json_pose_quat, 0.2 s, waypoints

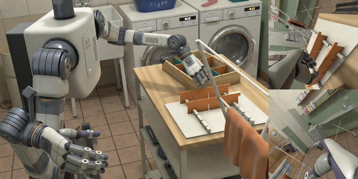R 291 -527 349, 89 36 -27, 38 -92 4, 96, tips 15 -12 123, 21 106 124, 4 106 125, -13 107 122, -28 104 102. L 518 347 92, 47 17 -86, -28 96 3, 18, tips 16 -30 124, 21 -63 125, 4 -63 125, -12 -64 122, -28 -66 109. Base. Camera 536 -1231 851, -19 88 -44, 98 17 -8
{"right": {"position": [0.291, -0.527, 0.349], "rotation": [0.103, -0.779, -0.167, -0.595], "gripper": 0.096, "thumb": [0.015, -0.012, 0.123], "index": [0.021, 0.106, 0.124], "middle": [0.004, 0.106, 0.125], "ring": [-0.013, 0.107, 0.122], "little": [-0.028, 0.104, 0.102]}, "left": {"position": [0.518, 0.347, 0.092], "rotation": [0.255, -0.134, 0.956, 0.051], "gripper": 0.018, "thumb": [0.016, -0.030, 0.124], "index": [0.021, -0.063, 0.125], "middle": [0.004, -0.063, 0.125], "ring": [-0.012, -0.064, 0.122], "little": [-0.028, -0.066, 0.109]}, "base": [0.000, 0.000, 0.000]}

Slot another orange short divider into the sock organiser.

{"left": {"position": [0.518, 0.346, 0.076], "thumb": [0.015, -0.030, 0.124], "ring": [-0.012, -0.063, 0.122]}}
